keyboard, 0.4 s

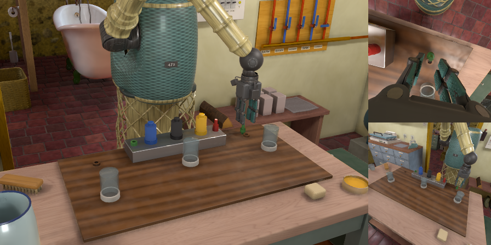R 259 642 1437, 1 100 -1, 91 0 41, 36. Camera 731, 1 42 91, 100 -3 0

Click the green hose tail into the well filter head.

> f15
